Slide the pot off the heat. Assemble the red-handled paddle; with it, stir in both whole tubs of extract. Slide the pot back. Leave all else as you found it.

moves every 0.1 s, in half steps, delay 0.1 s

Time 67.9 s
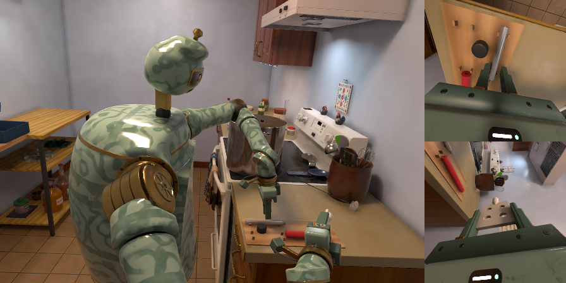C518 R578607407547500588484402509063e504609304 L559646476514599500500500600023e529563539

L487520501
L486518500
L486514500
L487512501
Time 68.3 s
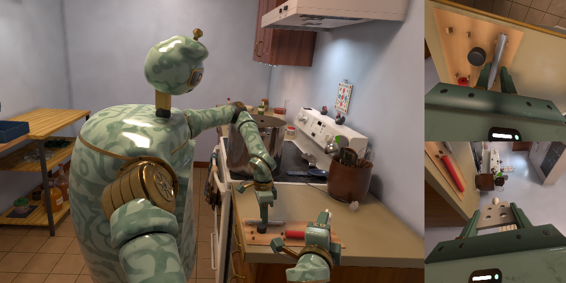C518 R578607407547500588484402509063e504609304 L556650476514599500500500600023e529566540

L489510502
L493506500
hold
hold
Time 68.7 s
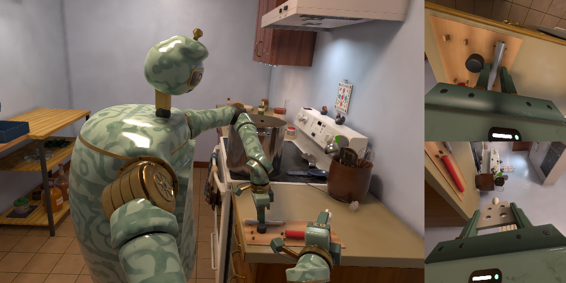C518 R578607407547500588483402509063e504609304 L554652476514599500500500600023e529567540

L499498502500500500477
hold
hold
hold
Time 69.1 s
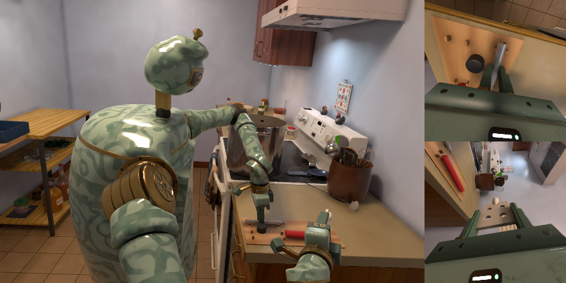C518 R578607407547500588483402509063e504609304 L554652476514599500500500600015e529566540

hold
hold
L498490499
L498480499
L501462498500498500500
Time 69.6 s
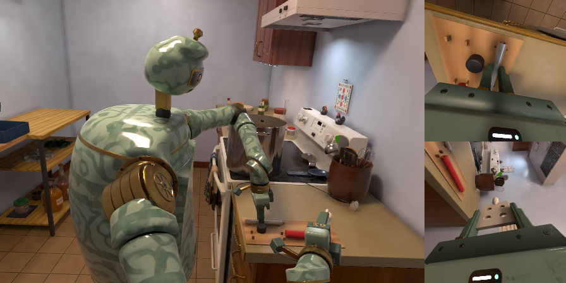C518 R578607407547500588483402509063e504609304 L554650476514599500499500600015e528565540

L506446495498496499500
L523436485494484498500
L540432472490470497500
L554430462485462497500
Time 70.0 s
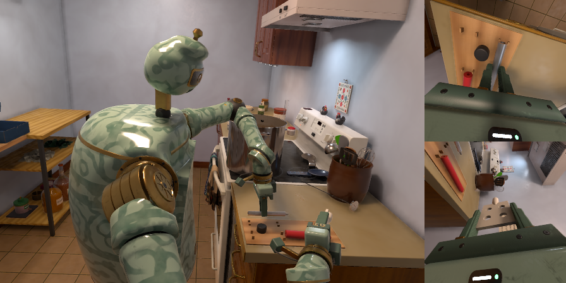C518 R578607407547500588483402509063e504609304 L558639474515599498490504599015e528560540

L562430458482458494500
L563432456483456493500
L564436457484454491500
L567442457483454490500
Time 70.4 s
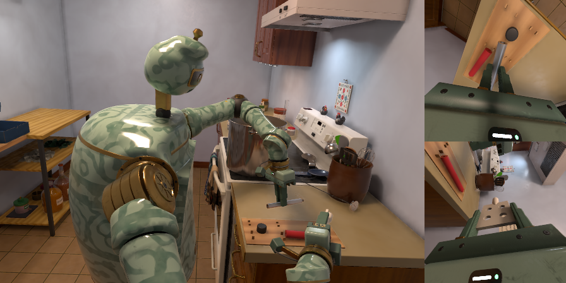C518 R578607407547500588484402509063e504609304 L573622463522597491455518587015e532556534

L571448455482452487500
L571456455485452487500
L571462455486452485500
L566466456487454484500
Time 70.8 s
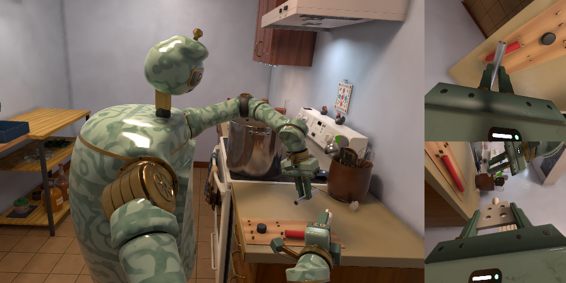C518 R578607407547500588484402509063e504609304 L589612453535593490429533562015e539554524

L554472455489460485500
L526482457493474490500
L501492461496488495500
L491496471500496497500
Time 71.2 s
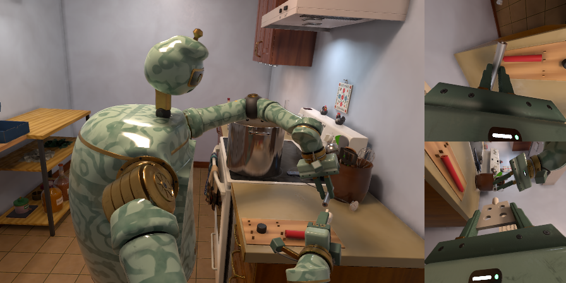C518 R578607407547500588484402509063e504609304 L596608445543590492420542544015e543553515

L490498483
L493500493
hold
hold
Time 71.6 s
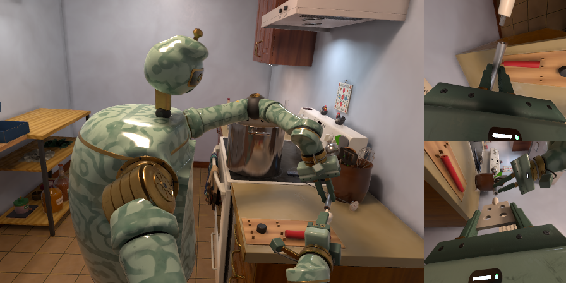C518 R578607407547500588484402509063e504609304 L595608441544590493420542543015e544552513

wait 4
L500498497
L500498493
L499498487
L499500484
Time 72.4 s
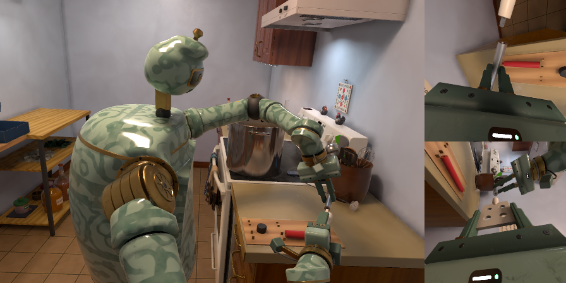C518 R578607407547500588484402509063e504609304 L595608440543590493420542543015e544552512

L498500482
L499498484
L499498487
L499498492
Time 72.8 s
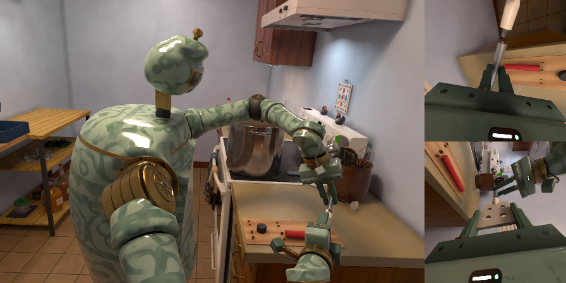C518 R578607407547500588484402509063e504609304 L595608436543590493420542543015e545552508

hold
hold
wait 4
L498498499
L496498495
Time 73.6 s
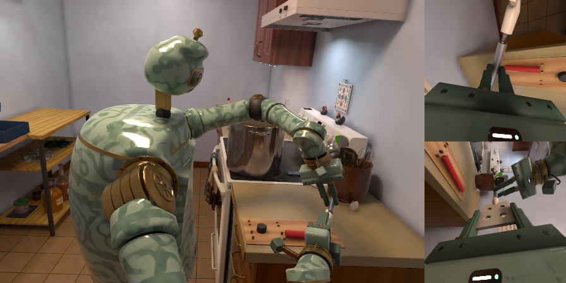C518 R578607407547500588484402509063e504609304 L595608436543590493420542543015e545552508

L495498494
L493498493
L494500491
L494500491
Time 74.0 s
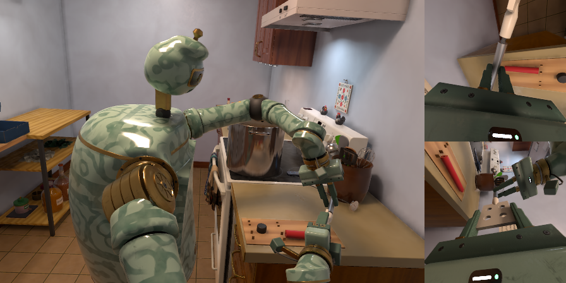C518 R578607407547500588484402509063e504609304 L594608434544590493420542543015e546552507

L494498491
hold
L495498497
hold
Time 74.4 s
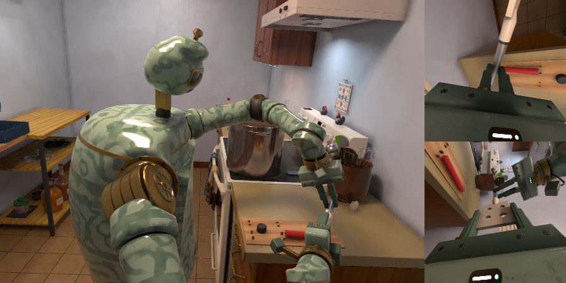C518 R578607407547500588484402509063e503609304 L594608433544590493420542543015e546552506

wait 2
R500498503522500538500e499506504
R500498503545500578500
R500500503550502592500
R500500503551502595500
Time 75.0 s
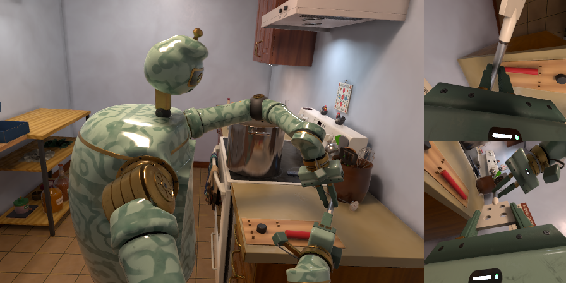C518 R578607407547500588521403488063e504608304 L594608433544590493420542543015e546552506

R500500503552500593500
R500500503552500593500
R500500503551500595500
R500500503551500595500
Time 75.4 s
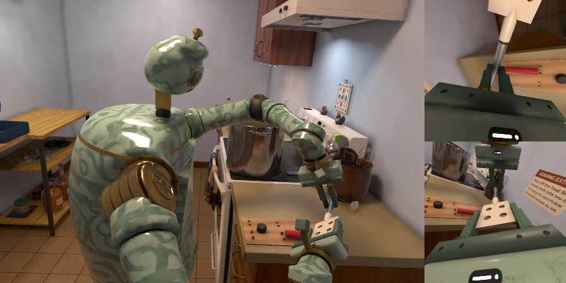C518 R578607407547499588577451459063e505605303 L594608433544590493420542543015e546552506

R500500503551500595500
R498500503551500595500
R498500503551500595500
R498500503551500595500
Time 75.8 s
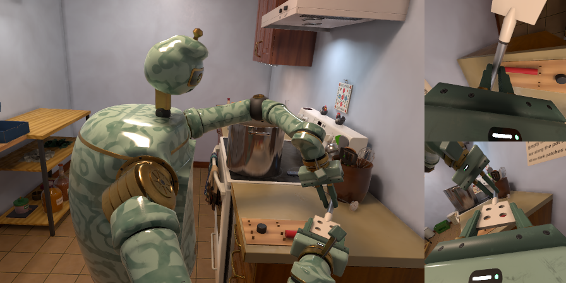C518 R578607407547499588581540457063e506603302 L593608433543590493420542543015e546552506

R499500504551500595500
R499500504552500596500
R498500503551498595500
R498500503551498595500
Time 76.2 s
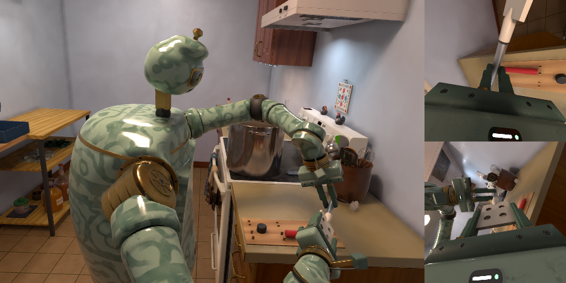C518 R578607407548500588538590480063e507600301 L593608433543590493420542543015e546552506

R498500503552498593500
R497500505552498593500
R497498505552498593500
R497498505551498595500
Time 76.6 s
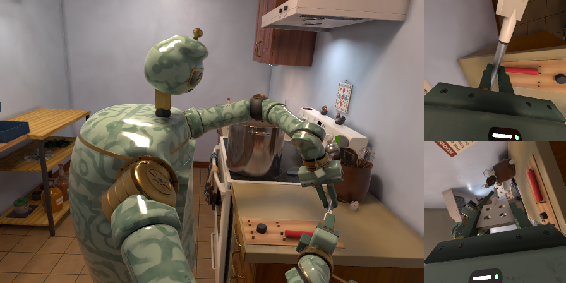C518 R578607407548500588468593518063e508598301 L593608433543590493420542543015e546552506

R497498505552498593500
R497498505552498593500
R498498503552498593500e516472499
R498498503552500593500
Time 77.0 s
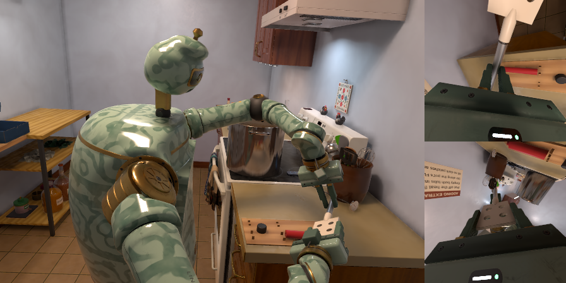C518 R578607407548500588418537544063e510594300 L593608433543590493420542543015e546552506

R498498503552500593500
R499498504553500594500
R499498504552500593500e519466501
R500496503553500591500
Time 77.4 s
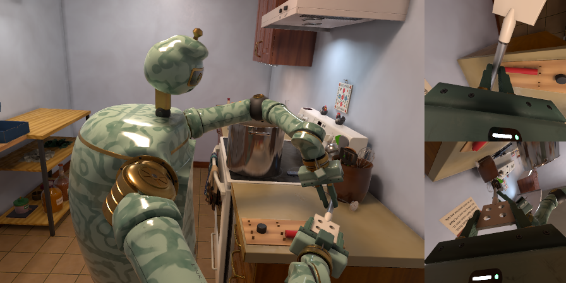C518 R578607407548500588421457543063e512589300 L593608433544590493420542543015e546552506

R499496502552500593500
R499498502553500594500
R500498503553500591500
R500498503553500594500
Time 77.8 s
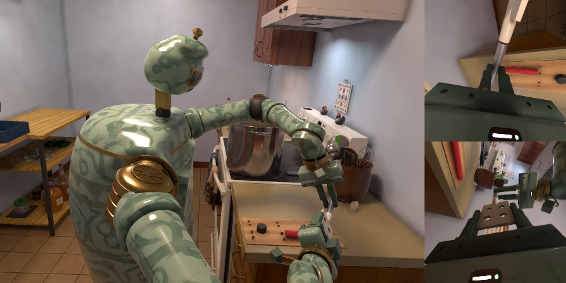C518 R578607407547500588473405515063e515583300 L593608433544590493420542543015e546552506

R500498503552500593500
R500498503548500585500
R499498502531500554500
R499498502511500520500
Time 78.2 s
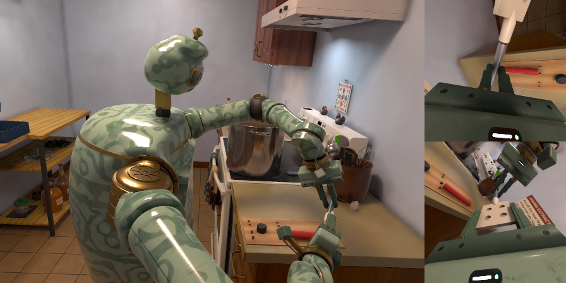C518 R578607407547500588536409481063e517580301 L594608433544590493420542543015e546552506

hold
hold
L498498499500500500515
hold
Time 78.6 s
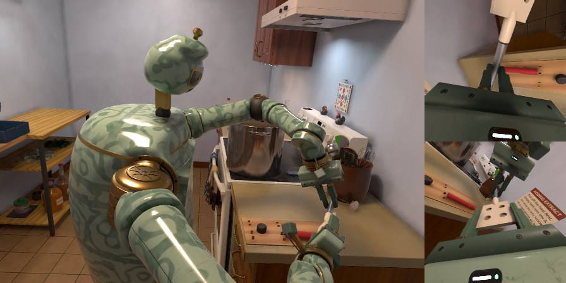C518 R578607407547500588540411479063e517580301 L593608433544590493420542543015e546552506

hold
hold
R500498500497500493500e503498502
R500498500477500457500e500502500 L500502500
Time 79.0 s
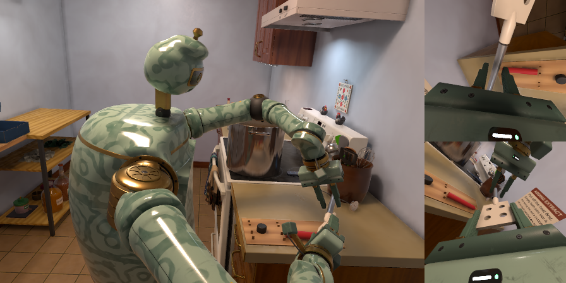C518 R578607407547501588540410480063e517580301 L593608433544590493420542543030e546552505

R499498502456500417500
R497498500446500400500 L500502500
R497498500445500397500 L498502499
R498498499445498397500 L498502499
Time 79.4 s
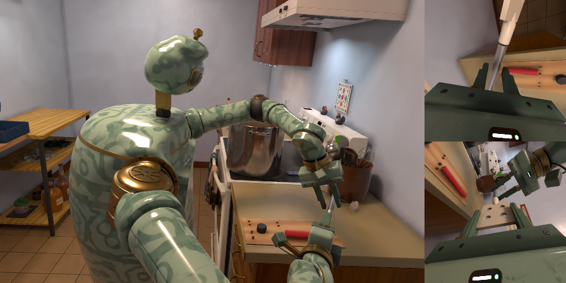C518 R578607407547501588470406517063e515584300 L594608433544590493420542543030e546552505

R500500500447500399500e491520499 L500502500
R500500500446500400500 L500502500
R497498500444500399500 L500502500
R497498500445500397500 L500502500
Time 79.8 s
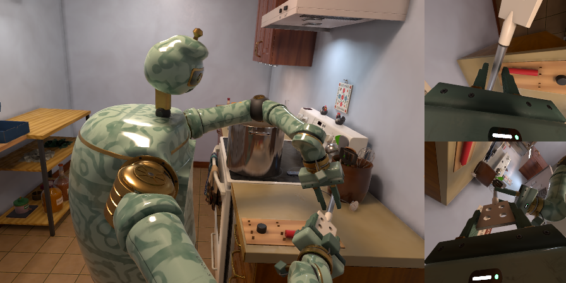C518 R578607407547501588420457543063e512589300 L594609433544590493420542543030e546552505

R498498499445500397500
R500498500445500397500 L500500500
R500498500444500399500
R500498500444500399500
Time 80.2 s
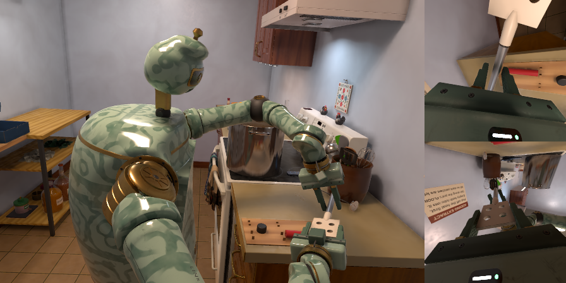C518 R578607407547500588421545542063e510595301 L594609432544590493420542543030e546553505

R497498500446498400500
R499498502447498399500
R500498500445500397500
R500498500447500399500
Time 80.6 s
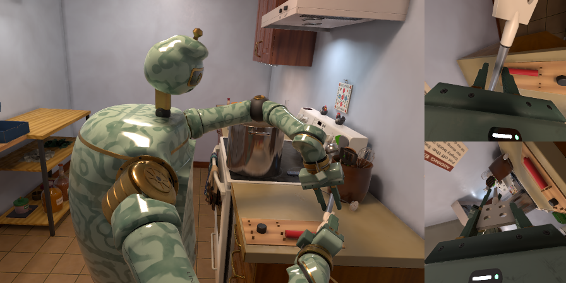C518 R578607407547500588481598510063e508598301 L594609432544590493420542543030e546553505

R497498500446500400500
R498498499446500400500
R500498500446498400500
R499498502446498400500
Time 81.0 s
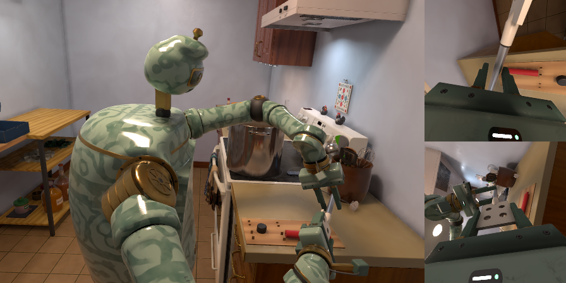C518 R578607407547501588555578470063e507601302 L594609432544590493420542543030e546553505

R499498502446500400500
R499498502447500399500
R497498500447498399500
R498498499446500400500
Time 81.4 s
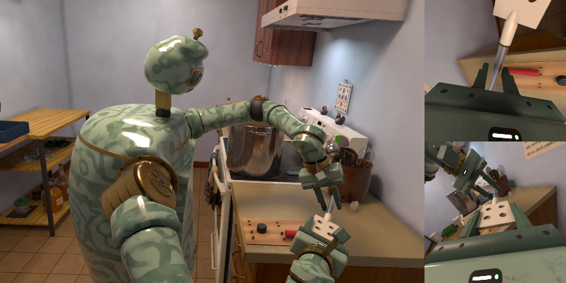C518 R578607407547500588588489453063e506604302 L594609432544590493420542543030e546553505

R500498500444500399500
R499498502444498399500e497512505
R499498502449498405500 L498498499498500499470
R499498502470500442500
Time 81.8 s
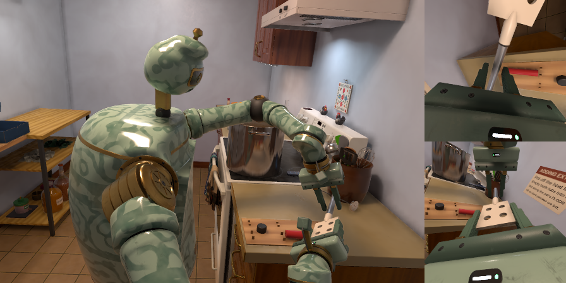C518 R578607407547501588556423471063e505607303 L594609432544590493420542543030e546553505

hold
R497498500500500497500
R499498502505500506500
R499498502525500545500
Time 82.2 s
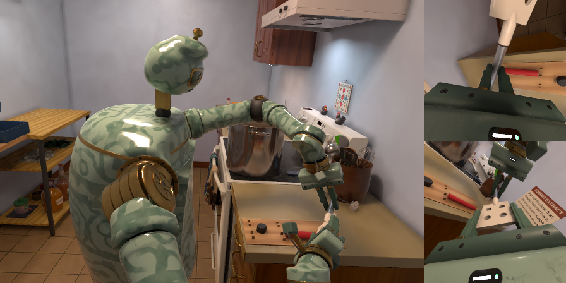C518 R578607407547500588542412477063e504607304 L594609432544590492421543543015e546553505

R499498502545500581500
R497498500555500598500
R497498500556500601500
R497498500556500601500 L500498500500498500500
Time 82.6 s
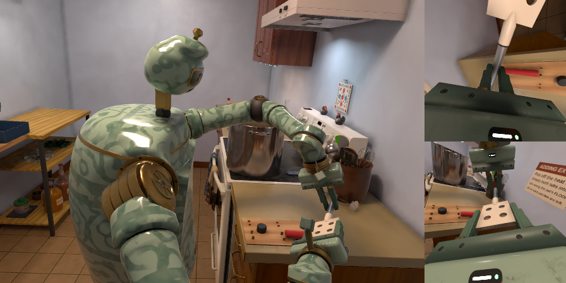C518 R578607407548500588582465455063e506604302 L594609432544590492421543543015e546553505

R499500502555500598500
R499500502556498601500 L502500501500498500500
R497500500556498601500 L500498500
R494498501554500600500 L500498500
